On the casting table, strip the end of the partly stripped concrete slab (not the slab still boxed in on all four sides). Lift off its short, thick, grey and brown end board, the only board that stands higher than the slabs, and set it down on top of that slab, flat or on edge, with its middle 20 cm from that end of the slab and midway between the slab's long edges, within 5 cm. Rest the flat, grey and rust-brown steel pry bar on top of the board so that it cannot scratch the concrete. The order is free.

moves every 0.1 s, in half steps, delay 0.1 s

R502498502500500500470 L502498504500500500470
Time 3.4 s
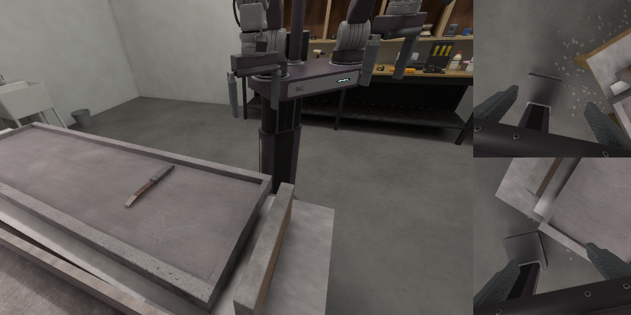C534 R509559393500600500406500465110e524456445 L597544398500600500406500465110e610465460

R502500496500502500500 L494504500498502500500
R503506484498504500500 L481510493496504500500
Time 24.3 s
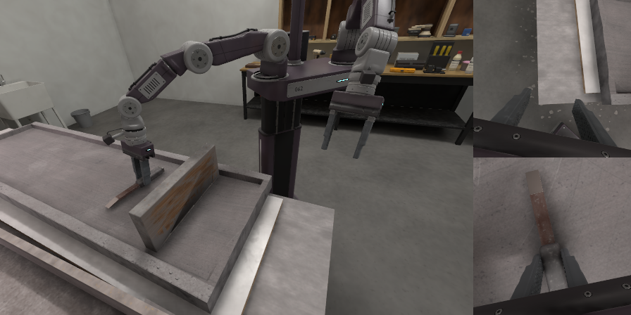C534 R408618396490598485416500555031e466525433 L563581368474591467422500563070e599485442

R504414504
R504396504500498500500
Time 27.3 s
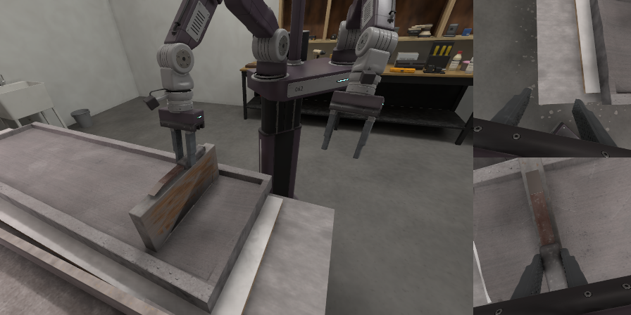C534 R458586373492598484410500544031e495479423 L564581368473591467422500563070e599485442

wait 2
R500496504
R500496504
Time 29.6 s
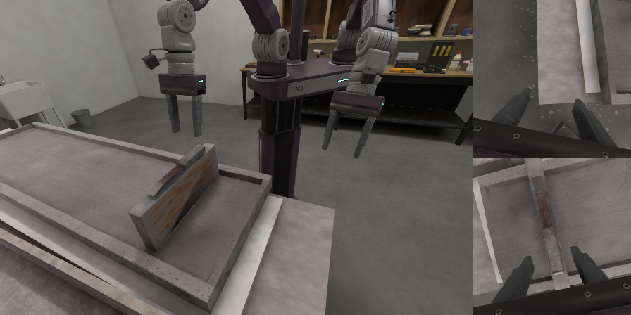C534 R461564381492598484410500544063e502467433 L564581368473591467422500563070e599485442

R509472519
R505486512
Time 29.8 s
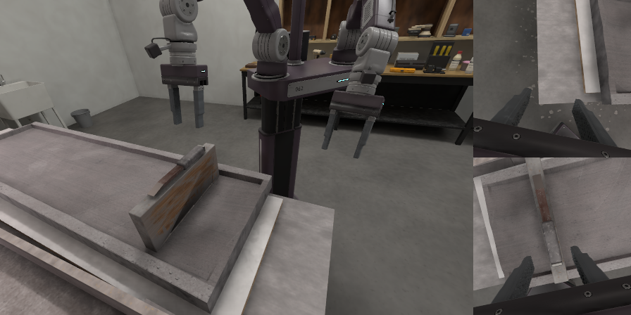C534 R463560384492598484410500544063e505463438 L564581368473591467422500563070e599485442

hold
hold
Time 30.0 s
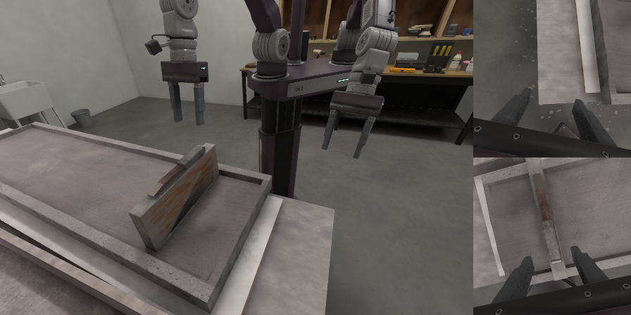C534 R463559385492598484410500544063e505463438 L564581368473591467422500563070e599485442

hold
hold
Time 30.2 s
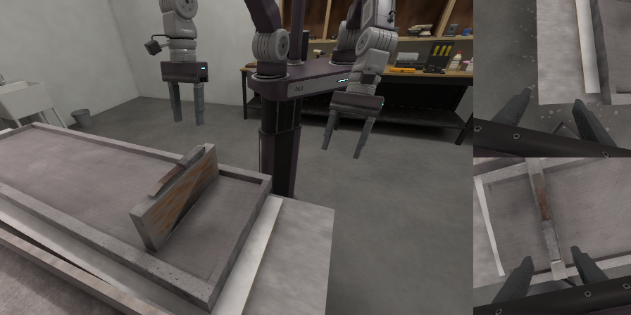C534 R463560385493599485410500544063e505463438 L564581368473591467422500563070e599485442

hold
R502498502
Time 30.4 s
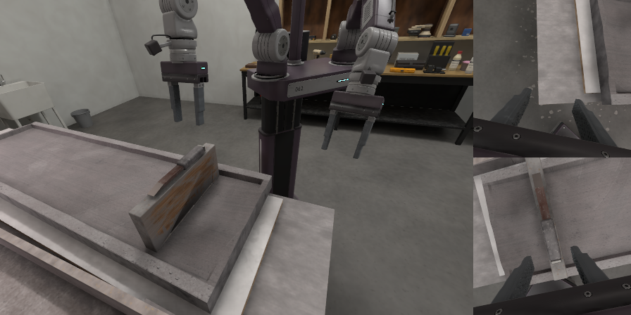C534 R463560385493599485410500544063e505463438 L564581368473591467422500563070e599485442

hold
hold
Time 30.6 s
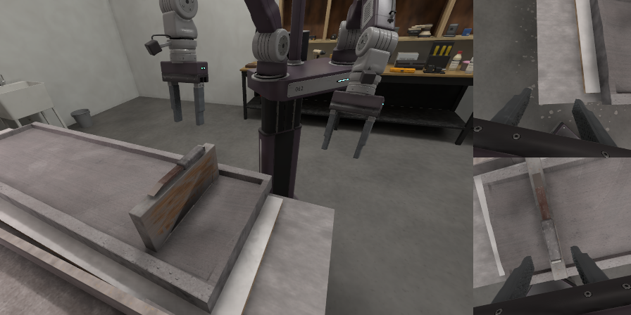C534 R463560384493599485410500544063e505463438 L564581368473591467422500563070e599485442

hold
hold
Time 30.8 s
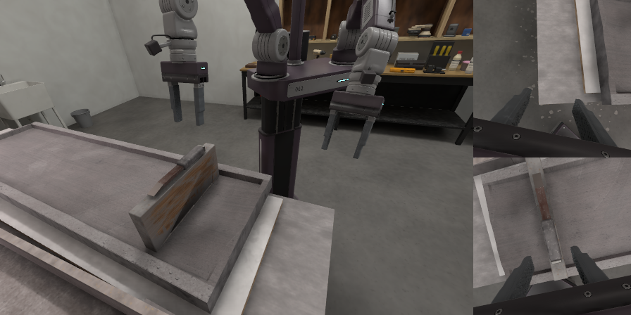C534 R463560384493599485410500544063e505463438 L564581368473591467422500563070e599485442

R502498504
done
